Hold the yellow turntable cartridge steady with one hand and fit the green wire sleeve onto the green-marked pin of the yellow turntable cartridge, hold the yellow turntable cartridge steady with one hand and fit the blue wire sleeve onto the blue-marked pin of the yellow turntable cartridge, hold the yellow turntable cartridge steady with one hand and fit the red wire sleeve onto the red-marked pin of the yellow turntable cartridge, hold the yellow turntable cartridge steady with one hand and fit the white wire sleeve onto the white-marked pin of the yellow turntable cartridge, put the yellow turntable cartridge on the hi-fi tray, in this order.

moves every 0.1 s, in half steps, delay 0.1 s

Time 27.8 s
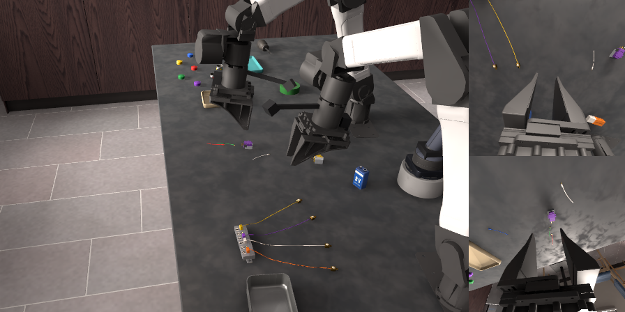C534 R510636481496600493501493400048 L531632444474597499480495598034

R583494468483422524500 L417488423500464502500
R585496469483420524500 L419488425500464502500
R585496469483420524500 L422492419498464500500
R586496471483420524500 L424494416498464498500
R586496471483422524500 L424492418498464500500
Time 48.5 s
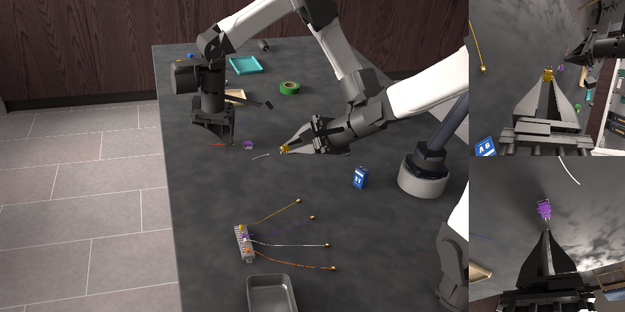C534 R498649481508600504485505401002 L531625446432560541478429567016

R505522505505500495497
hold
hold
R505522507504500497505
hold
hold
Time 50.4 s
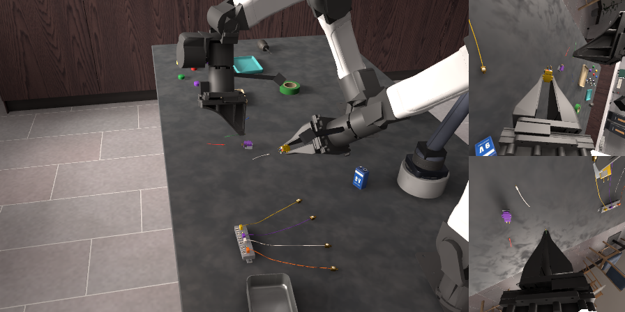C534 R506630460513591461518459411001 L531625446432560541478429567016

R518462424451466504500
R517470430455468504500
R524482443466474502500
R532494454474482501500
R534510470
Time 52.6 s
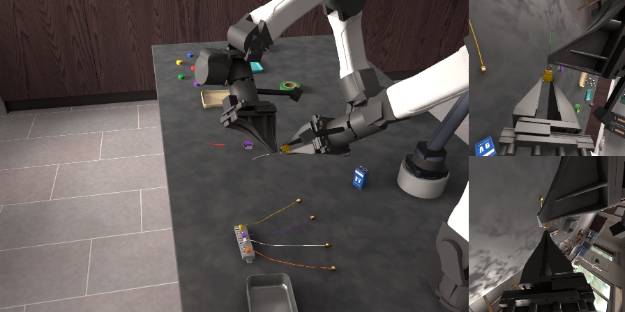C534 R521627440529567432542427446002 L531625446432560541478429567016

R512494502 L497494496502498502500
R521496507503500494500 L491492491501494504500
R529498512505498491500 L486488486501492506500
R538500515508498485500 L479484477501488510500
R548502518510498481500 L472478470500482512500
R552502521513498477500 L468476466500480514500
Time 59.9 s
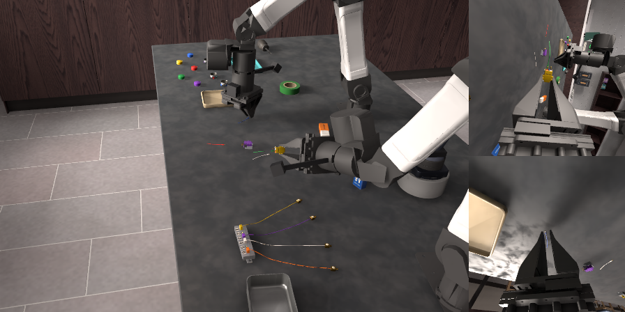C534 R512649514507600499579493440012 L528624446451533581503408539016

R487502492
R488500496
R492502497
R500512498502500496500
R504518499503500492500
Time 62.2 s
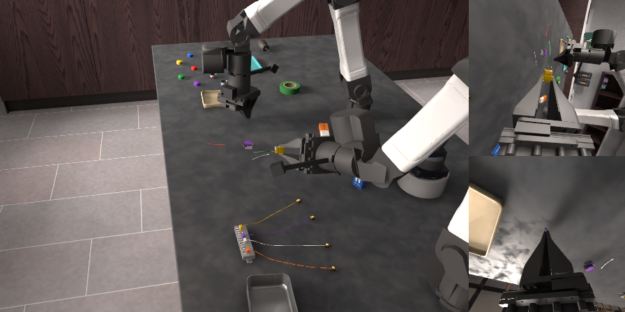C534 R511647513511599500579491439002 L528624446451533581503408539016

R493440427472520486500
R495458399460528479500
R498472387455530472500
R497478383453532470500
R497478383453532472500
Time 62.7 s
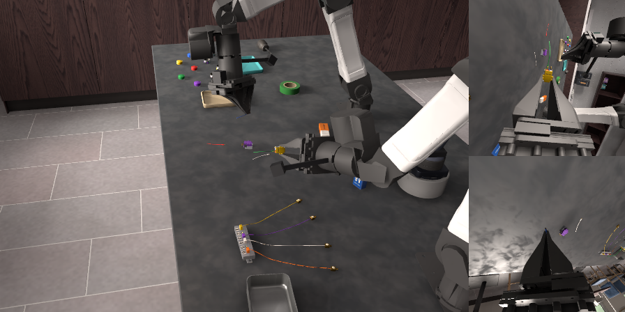C534 R510635493523592469563462432002 L529624446451533581503408539016

R495476380453534474500
R494476378453534474500
R495480382455532472500
R498480387455530472500
R501478397459528475500
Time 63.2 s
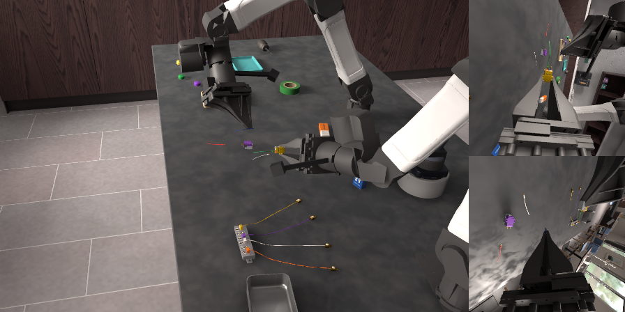C534 R509628465527566430532425442001 L529624446451533581503408539016

R502474407462524479500
R504476422470520484500
R510480437475516489500
R520490452
R528500467
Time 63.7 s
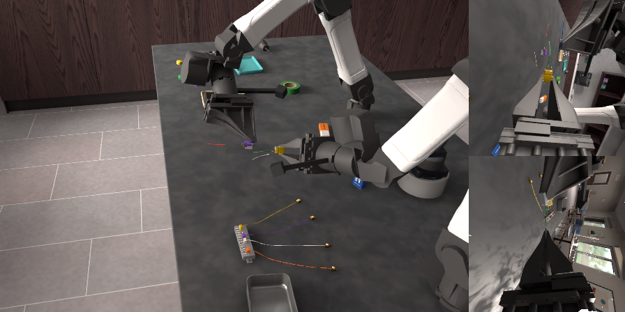C534 R510626446521542412510409459001 L528624446451533581503408539016

R529504478
R526504487
R517500494
hold
R504494499500502502500
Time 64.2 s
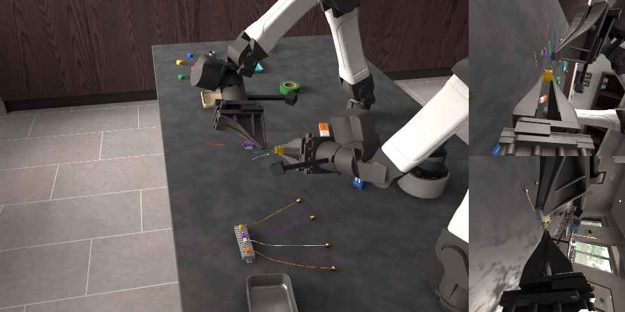C534 R515627442521541411509409461001 L528624446451533581503408539016

hold
hold
hold
R508498499
R512498500
R510498499
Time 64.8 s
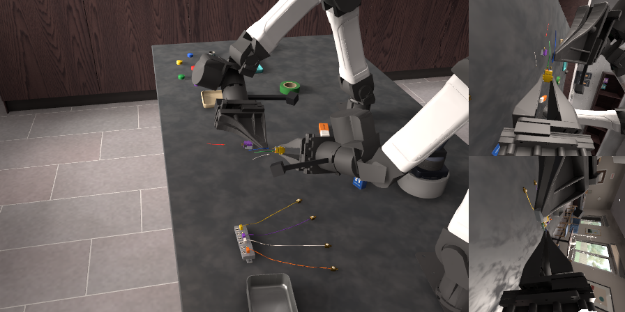C534 R516627442520540411509408461001 L529624446451533581503408539016

hold
hold
R508496497 L498502498
R512498498502498500500 L496502498500498500500
R518500498502498496500 L493498493500496502500
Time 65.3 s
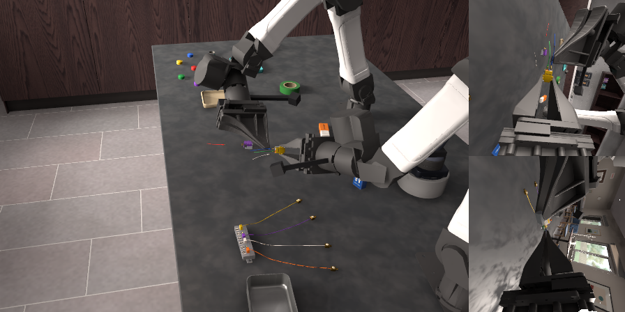C534 R516628442519540411510409461001 L528624446452533581503408539016

R526500499501496492500 L485492488501492504500
R536500499502496486500 L476486483501486506500
R548500500503494480500 L465480475503480508500
R551498498503494478500 L459474471505478511500
R549498498503494478500 L459470471505476511500
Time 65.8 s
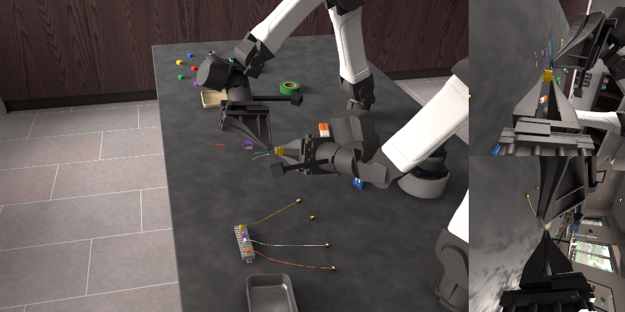C534 R518628442521541411508409460002 L528624445450533580503408540016

R547496498 L457470470
R543496497502494482500 L461472473505478511500
R525494497501496490500 L476480483503488506500
R506494497500498500500 L493492495502498502500
R496492498499500506500 L506498503500504500500
R488490496499502510500 L513504506500508498500
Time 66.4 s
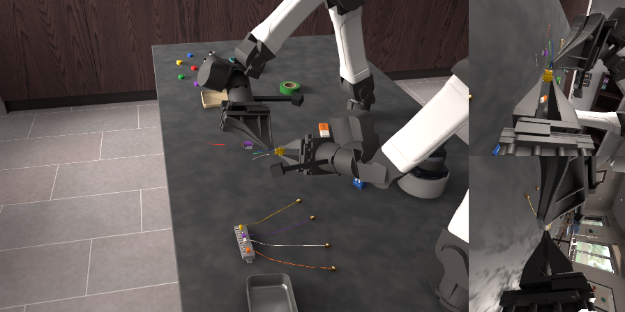C534 R518628442520541411508409460002 L529624446452533581503408539016

R486490496 L513506506
L512506504498506498500
R488490496499500510500
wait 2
R492494497499500506500 L508502501498504500500
R496496498499500504510 L506500501500502500500
R496496499499500504506 L504500501
R494496501
R493492509
R489486523502500502500
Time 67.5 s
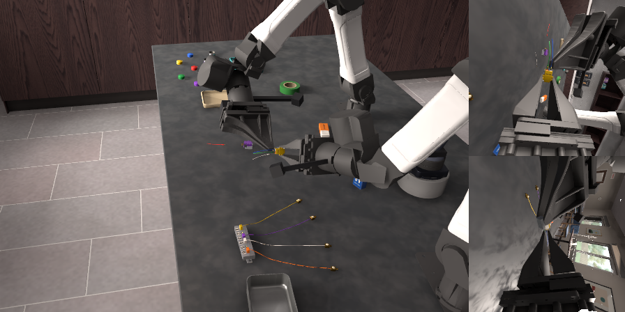C534 R518628442520541411508409460005 L529624446452533581503408539016

R474482545506502503500 L504498501
R464482560514504504507
R460498563532506504500
R464516560550506502500 L504498501500500500500
R469526556563508500500 L505492505496494499500
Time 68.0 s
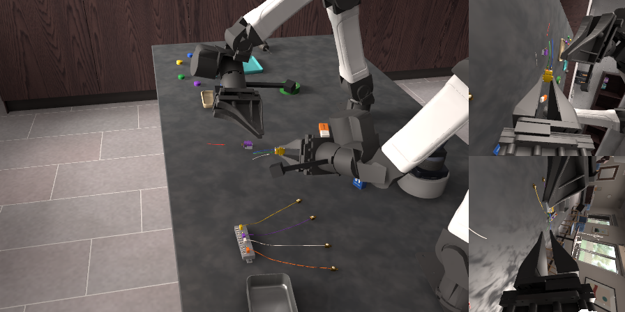C534 R512625452517550415510414451012 L529624446453533581503408539016

R471526555564508500500 L507486507492488499500
R469524554564508502500 L505484509484482498500
R467522552564506502500 L503486508478476497500
R467524552564506502500 L503494506472470496500
R467524552564508504500 L505502507470468496500
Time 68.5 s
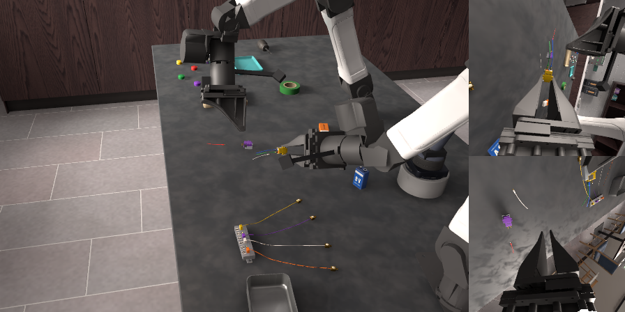C534 R504630466511587452506451413012 L530625447445544571496414550016

R469522552562508504500 L503502504472472496500
R470524548558508503500 L503500504476476499500
R475542539544506502500 L504498502480482499500
R484562528530504500500 L503498504486486500500
R490566517
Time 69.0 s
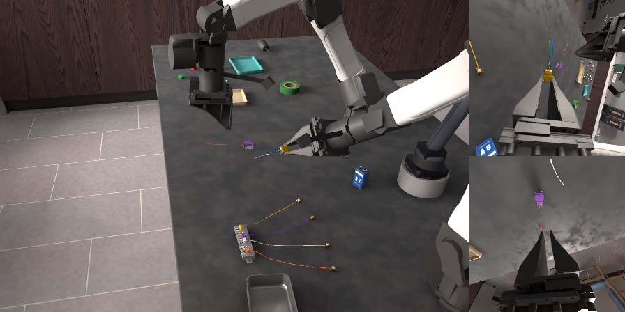C534 R497636478506600497501497400012 L531625447434559546480427565016

R489560509
R489548507502500498500 L498496502498498500500
R491540509
L499498504
R499518508
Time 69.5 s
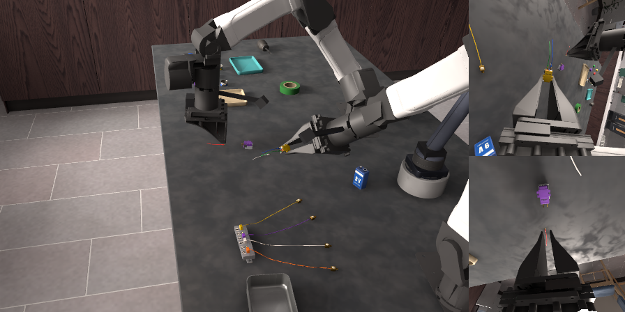C534 R494647480505600503501503400012 L531625447433561542478429567016

hold
hold
R495512509
R489512511
R489510509
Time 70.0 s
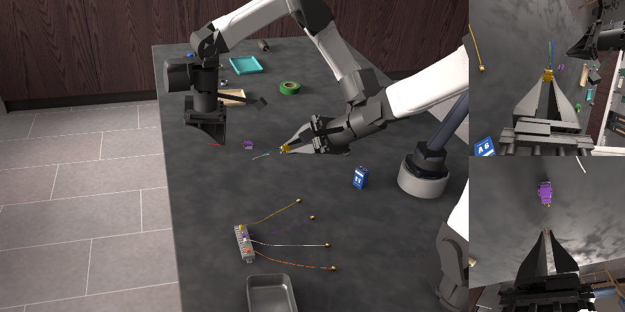C534 R493648481506600503500503400012 L531625447433561542478429567016

hold
R497512506502500498500
R497518506502500496500
R499518506 L500498502
hold
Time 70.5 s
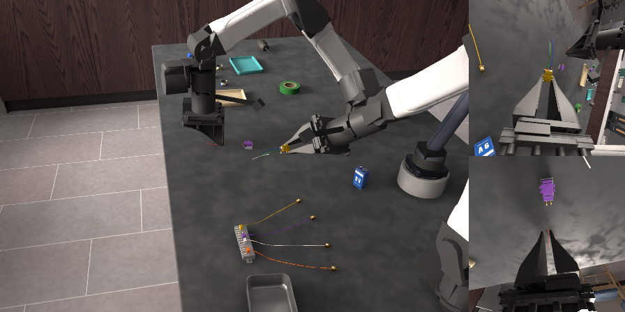C534 R492649482507600504500504400012 L531625447433561542478429567016

hold
R498512500
R497508494
R495504491
R493502489
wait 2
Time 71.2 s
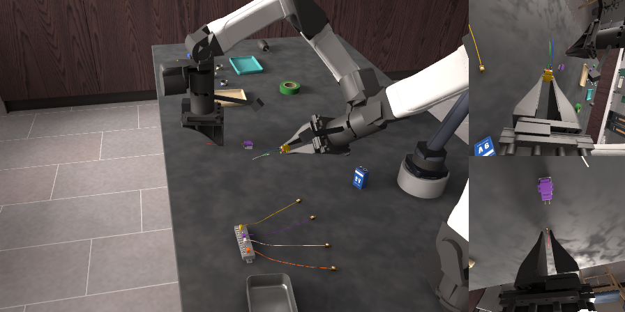C534 R492649480508600504500504400012 L531625447433561542478429567016

R500512498502500496500
R502518500503500494500
R502518500
R502520498
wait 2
R502520500502500496497
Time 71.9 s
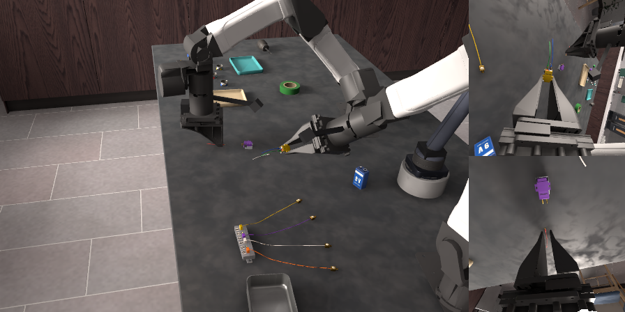C534 R492649480509599504501504400012 L531625447433561542478429567016

hold
R502520500502500496497
hold
R504520502502500496497
hold
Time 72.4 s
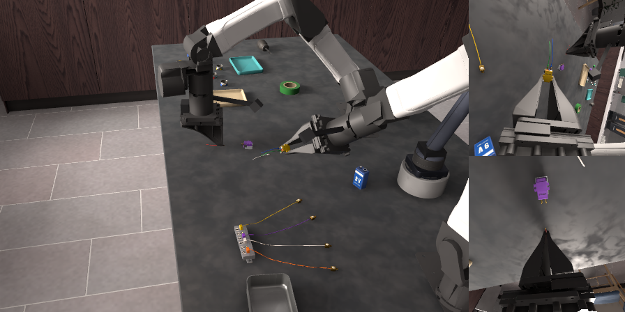C534 R492649480509600504500504400002 L531625447433561542478429567016

hold
R504520502502500496505
hold
hold
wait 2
R500476500502500502500
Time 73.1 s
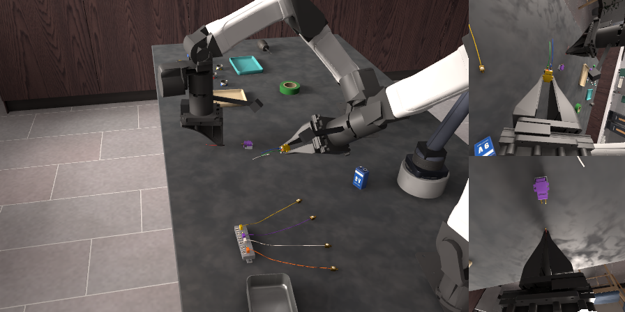C534 R492649480509600504500504400002 L531625447433561542478429567016

R499438496499498506500
R514418474495490507500
R529416445491480511500
R541422421486472514500
R544434413484470516500
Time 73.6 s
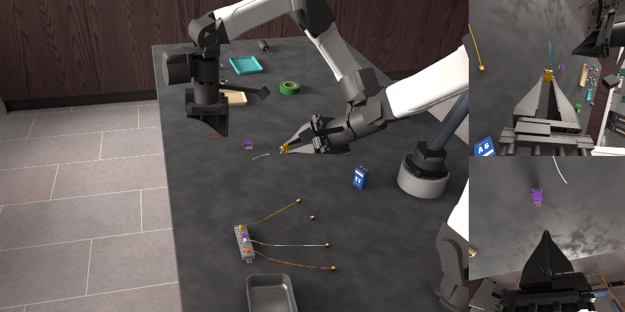C534 R496638474506600502509501400002 L531625447433561542478429567016

R551446414486470512500
R557456417489468509500
R555456418489470509500
R549450420488472513500
R540446425488474513500
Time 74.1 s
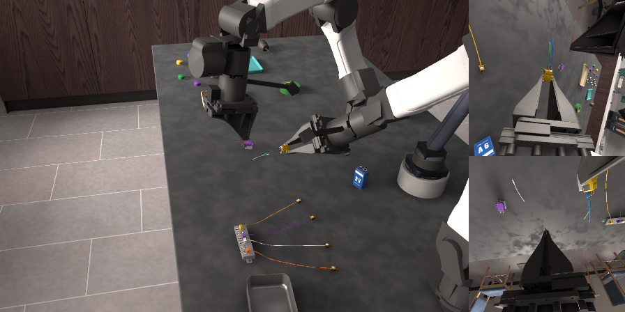C534 R508627453498600492534493406002 L531625447433561542478429567016

R537452432489476511500
R535470446491478507500
R537492460493482505500
R531506478
R525516493498498502500
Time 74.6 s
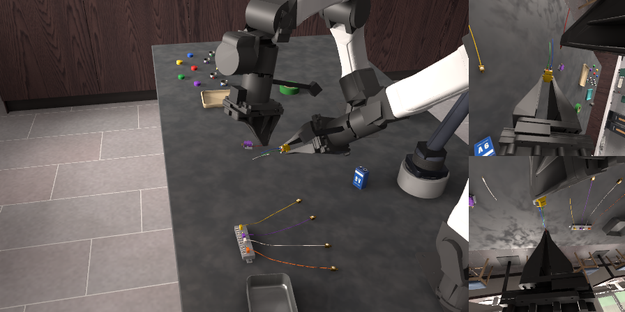C534 R516622440494599485550490414002 L531625447433561542478429567016

R522514501
R517508506
R511500506
hold
R504494499
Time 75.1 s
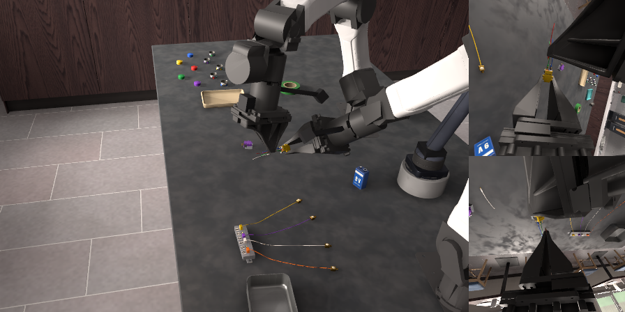C534 R520626441494599485550490414002 L531625447433561542478429567016

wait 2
R508494503
R509494505
R511494507
R509494505
hold
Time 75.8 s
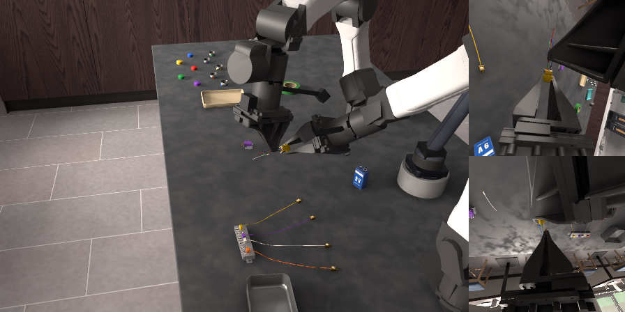C534 R521626442494599485550490414002 L531625447433561542478429567016

hold
hold
R506494501 L498498500
R511496506500500500500 L496498499500498502500
R521496511502500496500 L493494495499494504500
R532498518507500491500 L489492491499492506500
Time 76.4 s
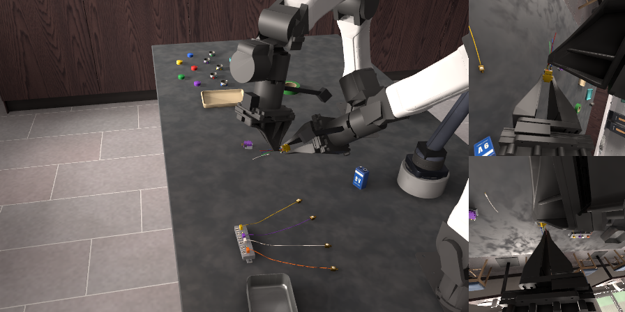C534 R522627443494599485550490414002 L531625447432561542478429567016

R545498528512500485500 L482488484499488508500
R560500538515498480500 L475484477498484512500
R565500543517498478500 L471482472498482514500
R569498543519498474500 L468478470498480514500
R571500543 L466478467
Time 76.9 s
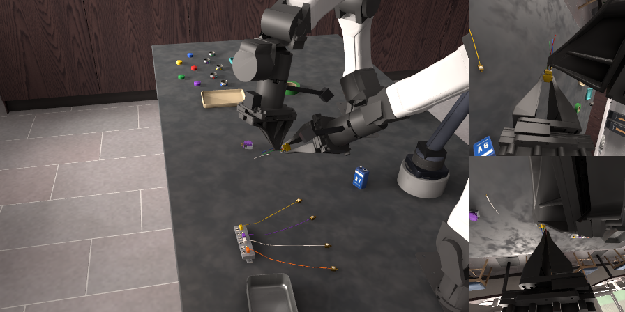C534 R523627444494599485550490414002 L531625447432560541478429567016

R566498539517498474500 L470480470
R542498522510498485500 L482490486499490508500
R518496504501500496500 L494500499500498502500
R512496502500500498500 L496502501500498500500
R514494504 L496502499
R514494504 L496502499
hold
R512494504500500498510
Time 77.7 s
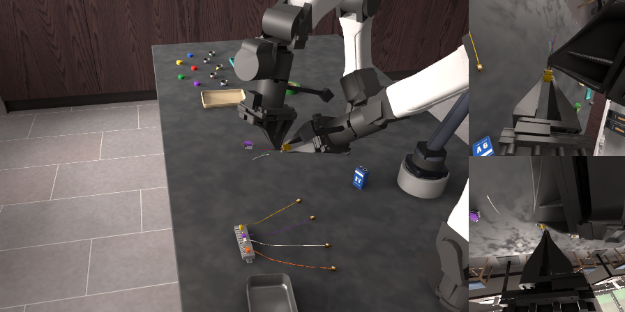C534 R522627444493599484550490414002 L532625448432560542478429567016

R508496503500500498506 L496500499500498500500
R502498502500500500500 L496500501
R496500503
R492502503500498498500
R492502503
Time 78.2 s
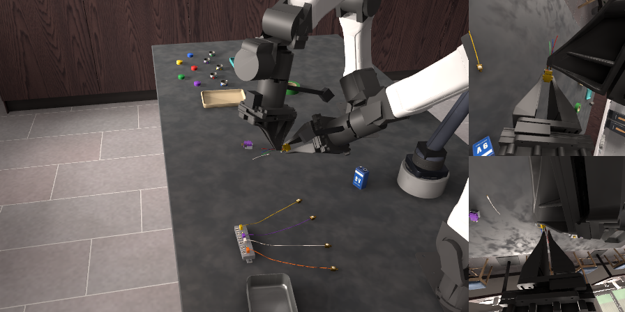C534 R522627444493598484549490414005 L531625448433561542478429567016

hold
hold
R492504499
R493504495
hold
hold
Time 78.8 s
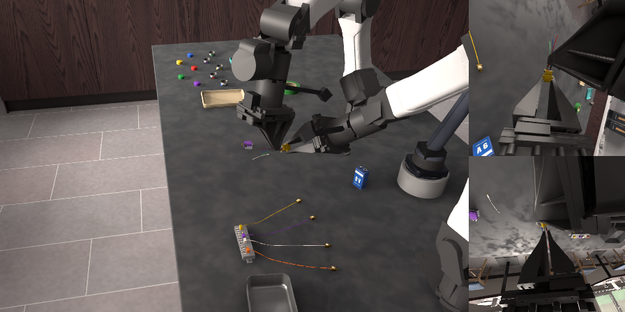C534 R521627444494599484550489414005 L531625448433561542478429567016

hold
R496502499502500500497
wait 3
R503502504502500496500 L494496499500498502500
R516502514505500493500 L491492493499494504500
R531502524510500487500 L484488486499490506500
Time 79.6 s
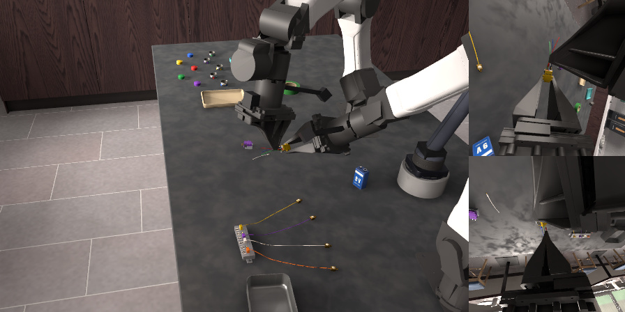C534 R521627444494599484550490414000 L531625448432560542478429567016

R550502537515498480500 L473484478499486510500
R559500544519500476500 L467480472498482512500
R563500546519500474500 L466478469500480514500
R563500544519498474500 L466476467
hold
